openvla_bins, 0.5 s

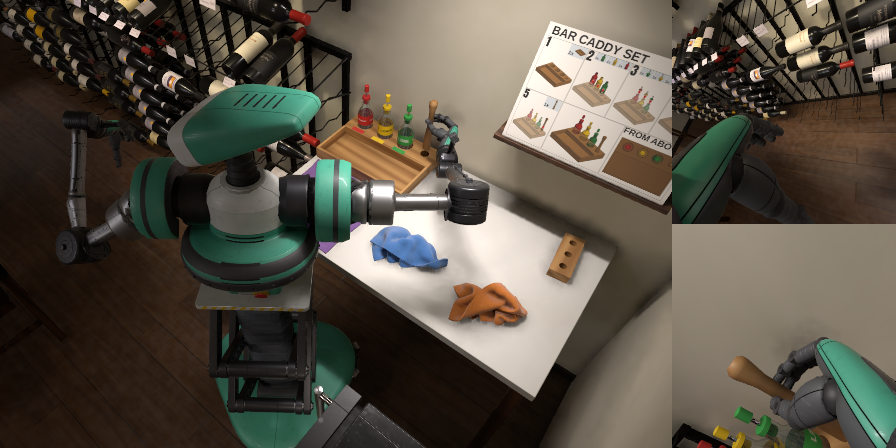R 313 -338 1550, -57 -63 52, 82 -44 37, 13, tips 15 35 124, 24 62 125, 7 62 125, -11 43 56, -22 42 51. L -650 -226 1458, 1 64 77, -3 77 -64, 96, tips 15 12 123, 21 -106 124, 4 -106 125, -13 -107 122, -28 -104 102. Base. Camera 1169, -1 -64 -77

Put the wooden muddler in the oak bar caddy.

128 134 136 128 128 128 0 128 128 128 128 128 128 128 128 128 128 128 128 128 128 128 128 128 128 128 128 128 255 128 128 128 128 128 128 128 128 128 128 128 128 128 128 128 128 128 128
